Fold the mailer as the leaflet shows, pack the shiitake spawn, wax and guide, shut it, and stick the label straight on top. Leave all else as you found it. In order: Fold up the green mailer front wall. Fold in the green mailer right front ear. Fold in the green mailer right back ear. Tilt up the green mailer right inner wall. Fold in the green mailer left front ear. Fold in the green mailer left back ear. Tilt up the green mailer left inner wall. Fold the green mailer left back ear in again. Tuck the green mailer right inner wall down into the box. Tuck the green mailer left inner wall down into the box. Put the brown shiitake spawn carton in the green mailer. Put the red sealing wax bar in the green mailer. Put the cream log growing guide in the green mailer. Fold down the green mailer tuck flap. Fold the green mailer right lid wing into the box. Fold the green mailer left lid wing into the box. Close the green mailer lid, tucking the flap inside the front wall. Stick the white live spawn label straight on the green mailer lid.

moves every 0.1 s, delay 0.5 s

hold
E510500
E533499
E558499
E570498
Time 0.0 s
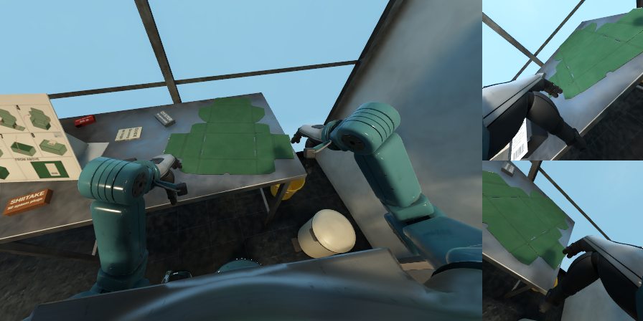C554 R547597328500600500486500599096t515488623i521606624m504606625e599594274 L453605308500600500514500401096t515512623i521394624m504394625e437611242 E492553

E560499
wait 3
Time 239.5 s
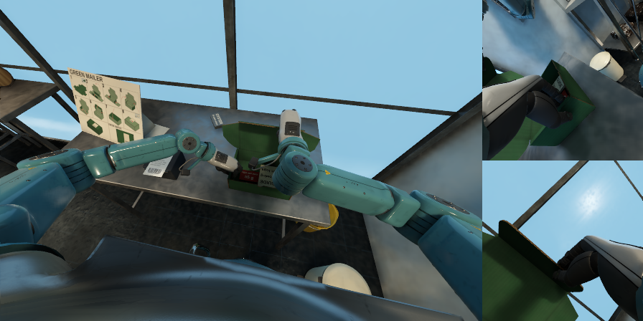C553 R534584346514571570514429569000t516538624i522550625m504550624e593581275 L492634335514597518403510522004t514465624i521447625m504445625e403575297 E511553

Rt500499500i500502500m500502500 Lt500502499i500498499m500498499
Rt500497500i500504500m500504500 Lt500504499i500497499m500496499
Rt500491500i500513500m500511501 Lt500509500i500487499m500490500
Rt500487500i500517500m500516501 Lt500513501i500483500m500485501
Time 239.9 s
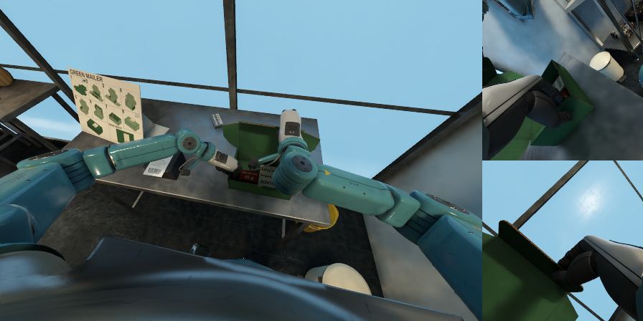C553 R534584346514570570514429569000t515537624i521551626m503551625e593581275 L492634335514597518403510522006t515466624i521445626m504445625e403575298 E511553

Rt500487500i500516500m500516501 Lt500509501i500487501
Rt500492500 Lt501504500i500494500m501493500
Rt500497500
hold
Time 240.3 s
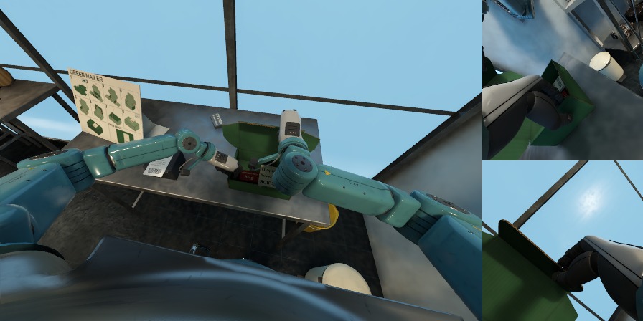C553 R534584346514570570514429569004t515535624i522554626m504554624e593581275 L492634335514597518403510522011t515469623i521443625m503442625e403575297 E511553

hold
hold
hold
hold
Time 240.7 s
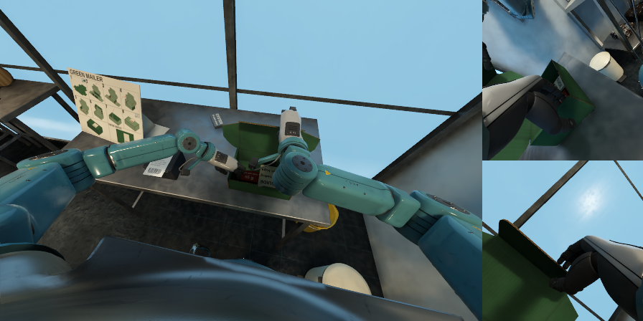C553 R534584346514570570514429569035t515521624i521572626m504572626e593581275 L492634335514597518403510522037t515479624i521427626m504427625e403575297 E511553

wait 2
R499494494 L500492500
R497486486 L500481500
R496480481 L500474500
R496479480 L500473500
R497486486 L500481500
L500492500
R500499499
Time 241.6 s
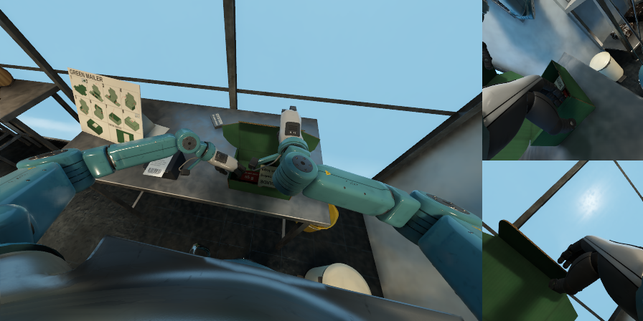C553 R534583345514570570514429569037t515520625i522573626m504573626e593581275 L492633335514597518403510522037t515479624i521427625m504427625e403574298 E511553

R500500500
R500500500
R508499501498490495500e524488494 L494491508505510496500
R519497502495477489500e555472480 L485478519513523492500
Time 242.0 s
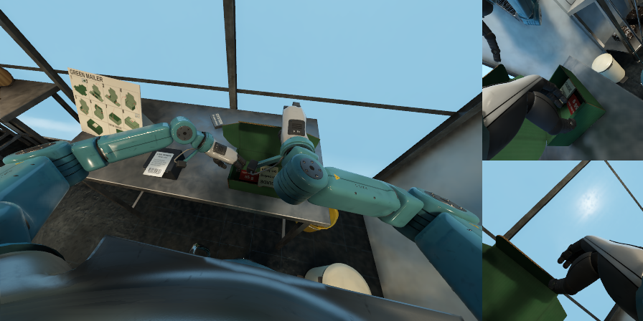C553 R532576338514570570514429569037t515520625i521573626m504573626e592580276 L492623335514597519403510522037t515479624i521427625m504427625e401570299 E511553

R527496502493469486500e569459468 L480469526518530489500
R528495501492467485500 L480468527520532488500
R527496501492466484500 L479469528520533488500
R526495501493466485500 L479469529519533488500
